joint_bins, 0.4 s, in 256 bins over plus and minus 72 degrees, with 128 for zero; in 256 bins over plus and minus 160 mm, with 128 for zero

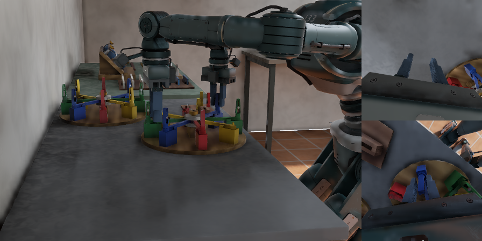R joints 86 57 -93 126 -96 86 13, 359 -204 95, 0 0 -100, -84 55 0, 23. L joints 98 51 -94 85 -86 92 -131, 520 303 171, 1 0 -100, 24 -97 0, 40. Torso joints 365. Base. Camera 406 1376 427, 5 -97 -24, -100 -5 0

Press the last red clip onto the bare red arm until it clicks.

137 130 136 129 141 138 124 52 128 128 128 128 128 128 128 94 128 128 128 128
